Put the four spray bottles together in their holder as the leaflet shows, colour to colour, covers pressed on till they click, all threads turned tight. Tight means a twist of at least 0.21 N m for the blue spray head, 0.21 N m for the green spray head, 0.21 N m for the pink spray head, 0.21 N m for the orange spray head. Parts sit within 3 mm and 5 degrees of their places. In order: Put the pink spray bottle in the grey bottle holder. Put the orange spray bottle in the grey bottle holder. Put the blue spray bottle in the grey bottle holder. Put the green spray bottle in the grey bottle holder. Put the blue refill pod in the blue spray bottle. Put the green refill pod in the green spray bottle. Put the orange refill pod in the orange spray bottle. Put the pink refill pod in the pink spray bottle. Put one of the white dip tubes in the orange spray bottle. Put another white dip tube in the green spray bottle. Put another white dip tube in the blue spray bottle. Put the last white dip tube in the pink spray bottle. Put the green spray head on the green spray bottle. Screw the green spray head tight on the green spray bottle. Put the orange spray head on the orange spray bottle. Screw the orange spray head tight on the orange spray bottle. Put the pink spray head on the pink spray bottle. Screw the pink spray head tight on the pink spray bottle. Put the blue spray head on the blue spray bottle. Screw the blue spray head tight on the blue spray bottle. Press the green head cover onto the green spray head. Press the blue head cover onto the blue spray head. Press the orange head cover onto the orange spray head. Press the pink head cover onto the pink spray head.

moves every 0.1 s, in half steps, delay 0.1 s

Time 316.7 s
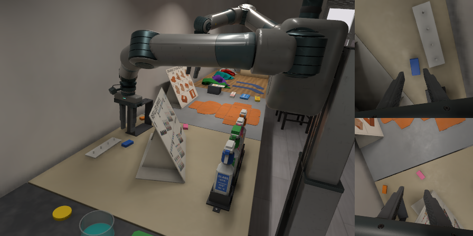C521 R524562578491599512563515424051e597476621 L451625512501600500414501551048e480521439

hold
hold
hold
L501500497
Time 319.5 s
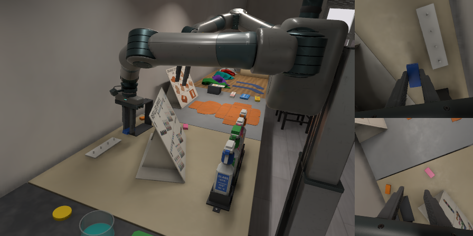C521 R506579585492599512563514424051e582485618 L454614505501600500414500550028e477512430

R377618544 L549342411499496492500e493396397
R376620545502500504500 L550344409499496492500e501400395
R376618545 L550344409500494489500e508404397
R374618545 L550344409
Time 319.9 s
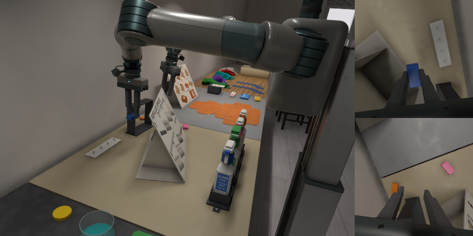C521 R487598592492599511563514424051e566497611 L461591492504600501412503548028e476495413

R376618545 L551346406500494489500
R381620542 L558358397498494490500
R395620539 L565374383499494487500
R423610529 L573404366499492487500
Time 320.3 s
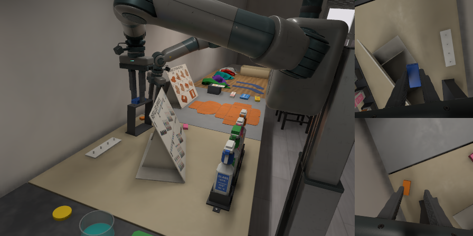C521 R468616599492599511563514424051e552514600 L469569478509600501411507545028e480483395

R452594516 L580436352499492487500e544478355
R477562508 L585472344498492486500e549500351
L589500342500492485500e556516347
R498512501 L588526345500492485500
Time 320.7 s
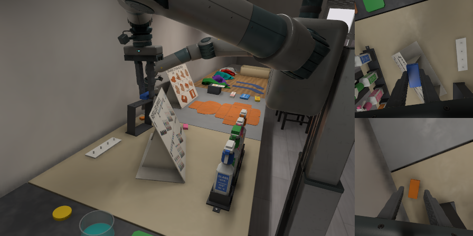C521 R462629601491599512563515424051e546525593 L481562455515599502410513542028e488481371

L582542356501492487500
R502500499501500502500 L562558391500494489500
L542564430499496492500
L523550466
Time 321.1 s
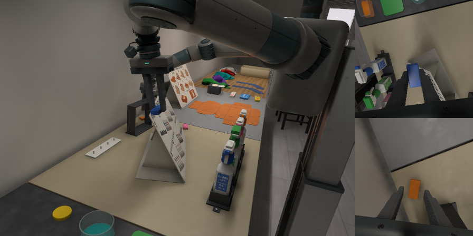C521 R462629600490599512563516424051e546525593 L491569436521598503409518539028e496488352

L512530486
R503500503
hold
hold
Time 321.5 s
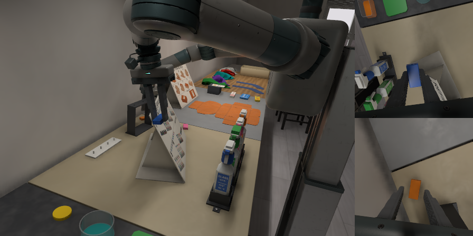C521 R462629601490599512563516424051e546525593 L492573434522598502410519538028e497491351

hold
L503498501
hold
L503498503
L504496505
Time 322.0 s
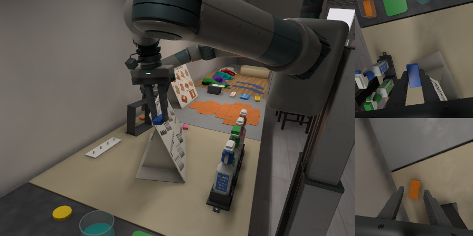C521 R462629601490599512563516424051e546525593 L492573434522598503410519538028e497491351

hold
hold
hold
L503498501
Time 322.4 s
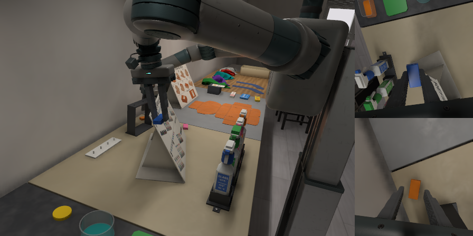C521 R462629601490599512563516424051e546525593 L492573435522598503410519538028e496490351

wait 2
R499518498
R495536498
R495552498
R496550502
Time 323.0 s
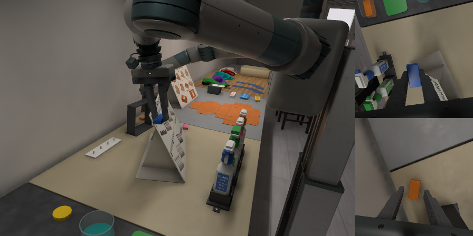C521 R461634601490599512563516424051e545529590 L492573435522598503410519538028e496490351

R500536500
hold
R504506500
hold
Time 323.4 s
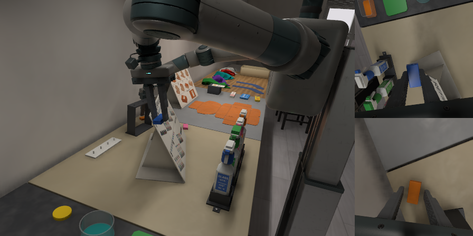C521 R461638601490599512563516424051e544533588 L492573435522598503410519538028e496490351

hold
R504498500500500500460
R503498501500500500460
R502498499500500500460
hold
R504498498
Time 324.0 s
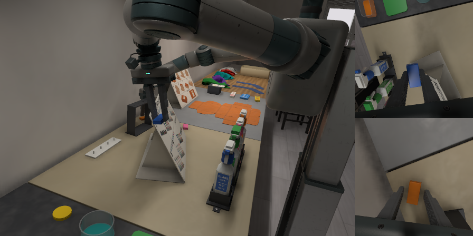C521 R461638601490599512563516424051e544533588 L492573435522598503410519538028e496490351

hold
R504498500500500500460
R504498500500500500490
R504498500500500500490
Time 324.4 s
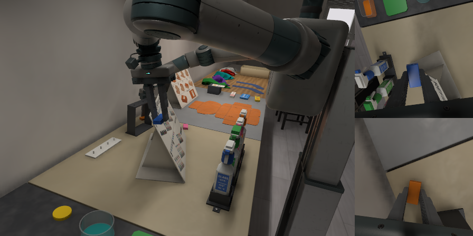C521 R461639601490599512563516424029e544533588 L492573435522598503410519538028e496490351

R504498498500500500490
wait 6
R504496500
hold
hold
hold
R506466499 L503518501
R513434494 L503534501
R536400482499496498500e527414554 L504536500
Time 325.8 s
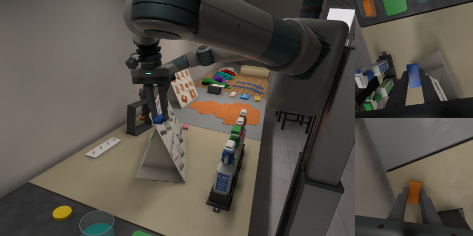C521 R461637600490599512563516424029e545530590 L492574435522598503410519538028e496491352

R565386468498492496500e543392569
R596388450497486493500
R621396437496482491500
R636404426495480489500
